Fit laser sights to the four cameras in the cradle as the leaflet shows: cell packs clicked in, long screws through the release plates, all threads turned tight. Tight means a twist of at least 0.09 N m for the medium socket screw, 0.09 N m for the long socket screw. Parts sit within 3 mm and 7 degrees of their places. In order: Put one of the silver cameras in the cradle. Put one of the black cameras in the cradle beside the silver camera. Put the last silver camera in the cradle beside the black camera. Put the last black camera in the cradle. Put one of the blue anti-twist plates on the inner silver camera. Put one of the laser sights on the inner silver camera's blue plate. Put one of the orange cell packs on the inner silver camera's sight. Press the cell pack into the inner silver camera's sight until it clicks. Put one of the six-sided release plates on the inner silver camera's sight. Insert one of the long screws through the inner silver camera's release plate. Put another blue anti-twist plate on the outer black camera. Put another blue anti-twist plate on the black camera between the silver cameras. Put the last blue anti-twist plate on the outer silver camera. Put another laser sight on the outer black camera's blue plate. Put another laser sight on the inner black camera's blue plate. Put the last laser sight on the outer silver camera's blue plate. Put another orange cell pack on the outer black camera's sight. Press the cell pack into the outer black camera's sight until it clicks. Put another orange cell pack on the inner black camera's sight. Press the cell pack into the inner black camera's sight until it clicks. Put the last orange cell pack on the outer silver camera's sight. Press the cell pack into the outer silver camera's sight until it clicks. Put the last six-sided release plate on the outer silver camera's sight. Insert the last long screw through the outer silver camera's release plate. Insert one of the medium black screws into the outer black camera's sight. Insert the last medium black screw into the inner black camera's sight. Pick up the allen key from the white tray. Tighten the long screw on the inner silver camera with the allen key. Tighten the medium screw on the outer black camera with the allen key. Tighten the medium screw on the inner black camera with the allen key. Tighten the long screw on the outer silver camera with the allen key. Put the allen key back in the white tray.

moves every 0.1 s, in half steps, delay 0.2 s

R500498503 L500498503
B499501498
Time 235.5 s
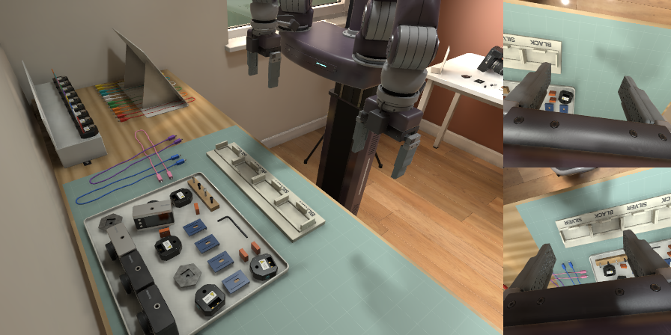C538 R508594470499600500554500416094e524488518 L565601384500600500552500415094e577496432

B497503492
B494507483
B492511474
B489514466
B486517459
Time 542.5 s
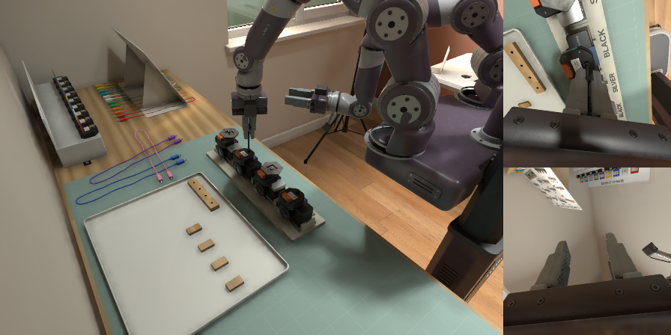C538 R529618493405500530470500405050e595549473 L499628449500600500600500510008e537517426

L502498498500598500500
L502498500500606500500
L502498500500608500500
L502498500500608500500
L502498500500608500500
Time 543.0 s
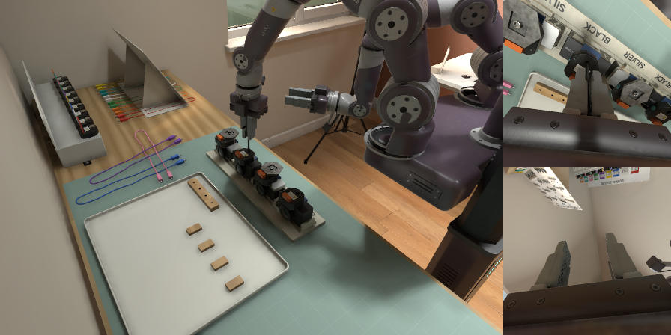C538 R529618493405500530470500405050e595549473 L499628449500600500577500437008e537517426

L502498500500608500500
L504498500500606502500
L504498498500606502500
L502498498500608500500
L502498498500608500500
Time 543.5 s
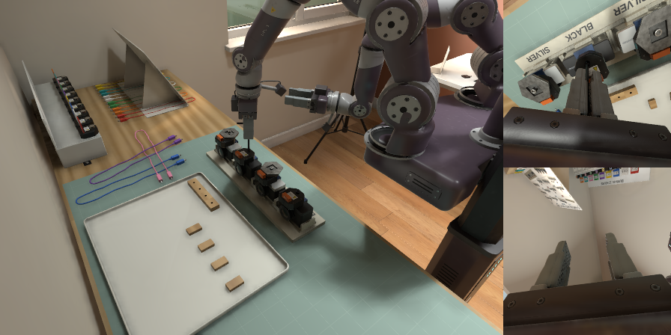C538 R529618493405500530470500405050e595549473 L499628449500600500485500401008e537517426

L502498500500608500500
L502498500500608500500
L502498500500608500500
L502498498500608502500
L504498498500608502500
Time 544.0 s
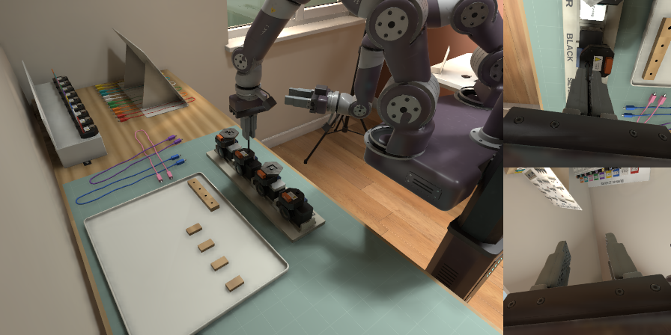C538 R529618493405500530470501405050e595549473 L499628449501600500407501463008e537517426

L504498498500608500500
L504498500500608500500
L502498500500606502500
L502498498500606502500
L504498498500608500500
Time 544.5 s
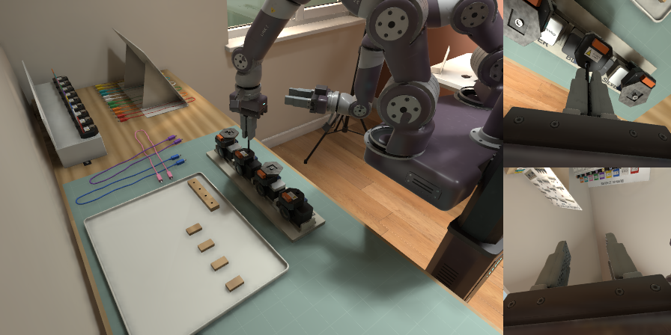C538 R529618493405500530470501405050e595549473 L499628449501600500421501561008e537517426

L502498500500606500500
L502498500500586500500
L504496498500564500500
L504490498500536500500
L502484500500504500500
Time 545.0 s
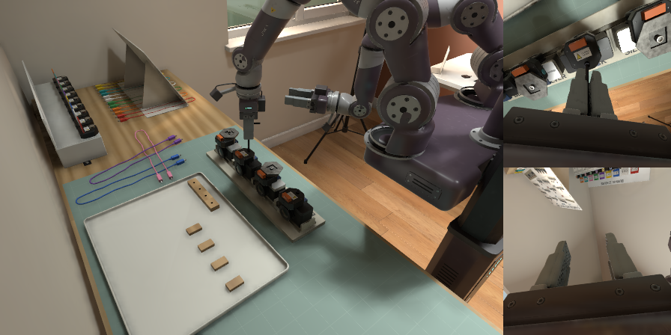C538 R529618493405500530470500405050e595549473 L499628449500600500505500600008e537517426

L502486500500452500500
L502494498500406502500
L502498498500390502500
L504498500500388500500
L504498500500384500500
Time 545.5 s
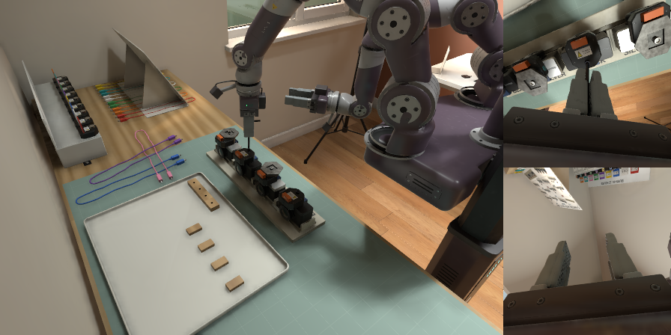C538 R529618493405500530470500405050e595549473 L499626449500600499484501599008e538516426

L502498500500386500500
L502496500500386500500
L502498498500386500500
L504498498502384500500
L504498500502386500500
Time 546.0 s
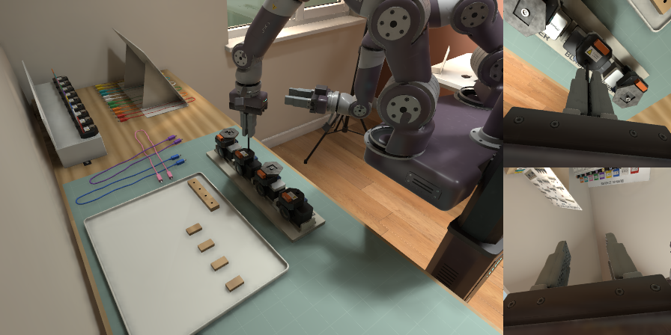C538 R529618493405500530470500405050e595549473 L499626449500600500405501531008e538516426

L502498500500386500500
L502498500500386500500
L504498500500386500500
L504496498500386500500
L502496498500386500500
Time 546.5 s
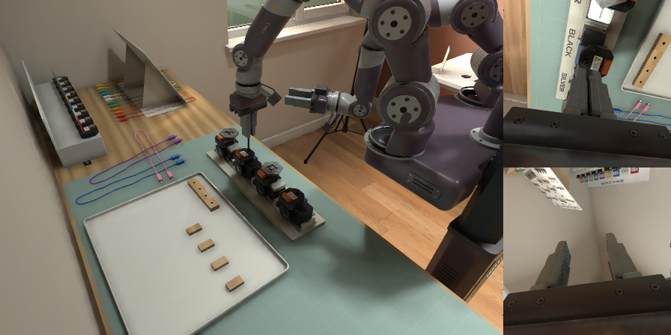C538 R529618493405500530470500405050e595549473 L499626449500600500430500429008e538516426

L502498498502386500500
L502498500502386500500
L502498500500386500500
L502498500500386500500
L504498498500388500500
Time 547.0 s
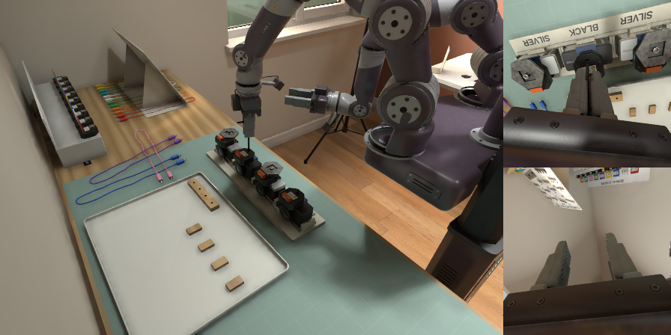C538 R529618493405500530470501405050e595549473 L499626449500600500531500405008e538516425

L504498498500386500500
L502498500500384500500
L502496500500386502500
L502496498500394502500
L504498498502434500500
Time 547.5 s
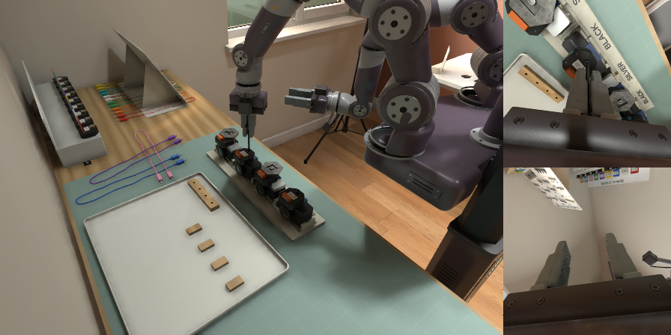C538 R529618493405500530470500405050e595549473 L499626449500600500599500485008e538517426

L504498500500478500500
hold
hold
L502500498502500500500
L502504498
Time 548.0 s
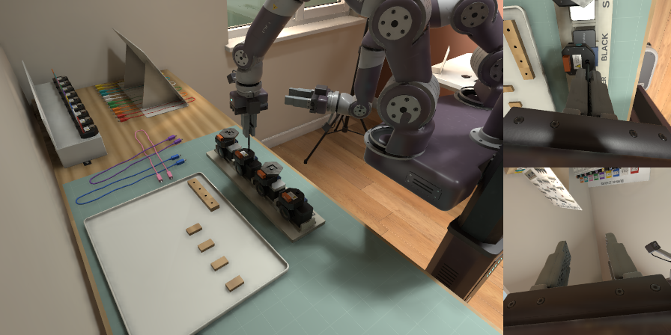C538 R529618493405500530470501405050e595549473 L499626449500600500594500535008e539516426

L502508498
L502508500
L502504500
hold
hold
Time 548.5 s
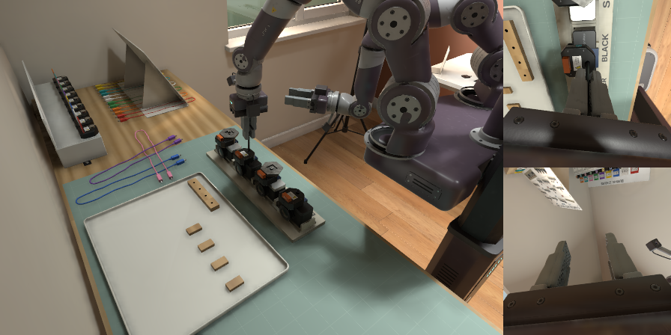C538 R529618493405500530470501405050e595549473 L499628449500600500594500535008e538517426

L502498500500526500500
L502498500500558500500
L502498500500584500500
L504498498500602502500
L504498498500612502500
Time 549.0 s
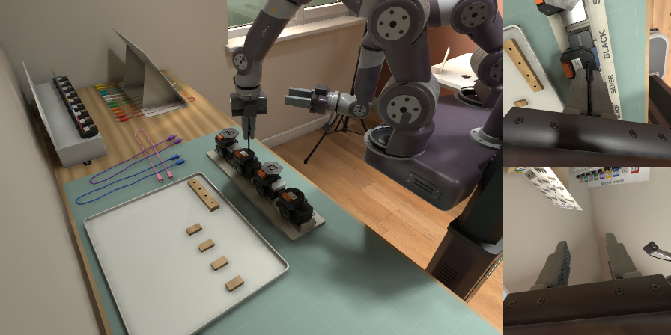C538 R529618493405500530470500405050e595549473 L499628449500600500600500506008e537517426

L504498498500614500500
L502498498500614498500
L502498498500614500500
L502498500500614502500
L502498500500612500500
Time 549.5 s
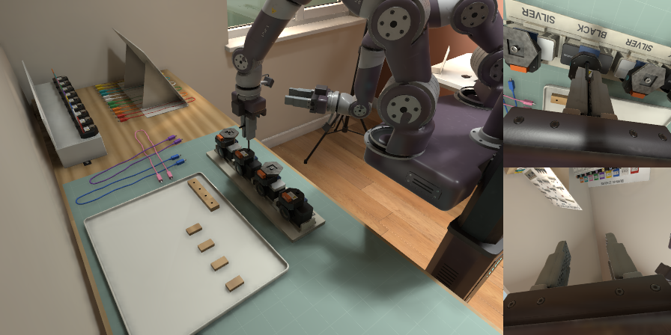C538 R529618493405500530470500405050e595549473 L499628449501600501553500415008e537518426

L502498500500614500500
L502498498500612502500
L504498498500614502500
L504498498498614500500
L502498500498612500500
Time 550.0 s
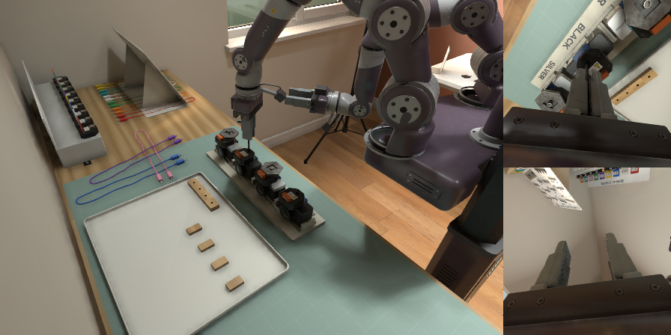C538 R529618493405500530470500405050e595549473 L499628449500600500449501414008e537518426

L502498500500614500500
L502498500500614500500
L502498498500612502500
L502498498500614502500
L504498498500614500500
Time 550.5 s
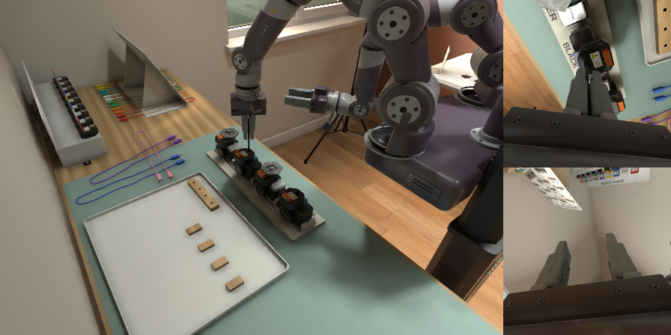C538 R529618493405500530470500405050e595549473 L499628449501600499400501505008e537518426

L504498500500612500500
L502498500500612500500
L502498500500612500500
L502498498500610502500
L502498498502592502500
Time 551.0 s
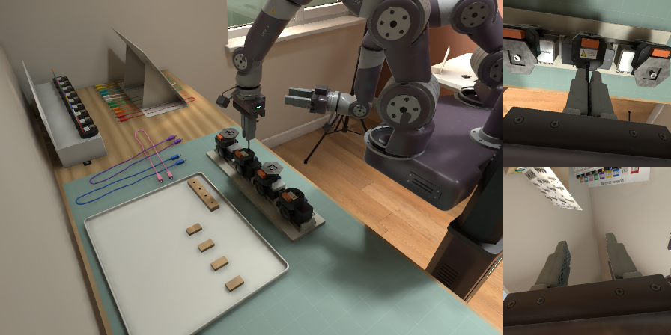C538 R529618493405500530470500405050e595549473 L499628449500600499458501591008e538518426

L502496500500568500500
L502490500500536500500
L502484500500504500500
L504486498500452500500
L504494498500408500500
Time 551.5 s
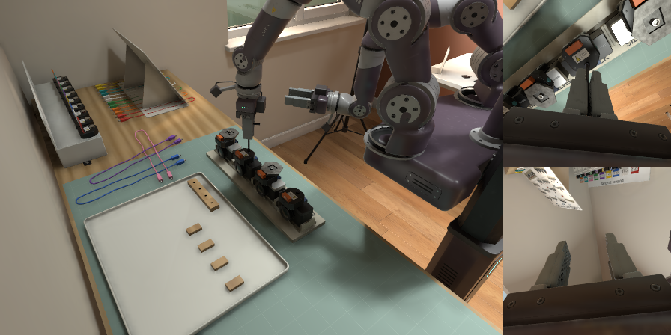C538 R529618493405500530470500405050e595549473 L499627449500600500520500598008e538517426

L504498498500390500500
L502498500500388500500
L502498500500384500500
L504498500500386500500
L504498498500386500500
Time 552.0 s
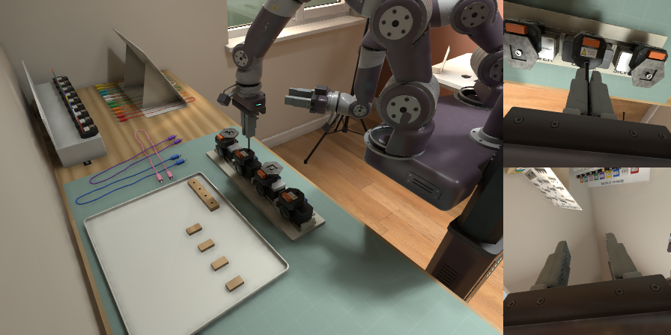C538 R529618493405500530470500405050e595549473 L499626449500600500435500576008e539517426

L502496498500384500500
L502496500500386500500
L502498500500386500500
L504498500500386500500
L504498498500384500500
